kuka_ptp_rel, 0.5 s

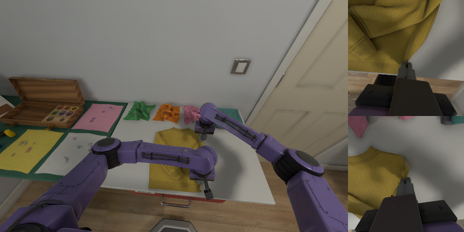R joints 70 26 103 78 -74 -108 84, 564 -105 842, 0 1 -100, 1 -100 -1, 4. L joints 65 9 92 104 -81 -107 128, 339 -92 832, 0 -10 -100, 1 -99 10, 4. Torso joints 737. Base. Head 6 46. Camera 130 8 1455, 69 7 -72, 10 -100 0

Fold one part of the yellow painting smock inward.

R: PTP_REL {A1 6.29, A2 -13.54, A3 -6.80, A4 -10.02, A5 4.17, A6 -12.28, A7 11.28}
R: GRIP(0.0)
L: PTP_REL {A1 -8.02, A2 14.57, A3 6.47, A4 12.66, A5 -10.18, A6 14.16, A7 -11.31}
L: GRIP(6.2)
